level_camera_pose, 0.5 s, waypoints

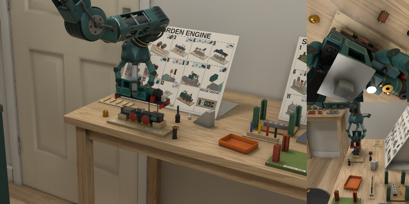R -48 510 1568, 0 100 0, 85 0 -53, 78, tips 0 -66 152, 34 19 152, -32 18 152. Base. Camera 1433, 1 33 94, 100 -2 0
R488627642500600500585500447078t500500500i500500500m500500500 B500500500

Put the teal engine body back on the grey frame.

R488630642501600499585499447063t501514500i468495489m532493488
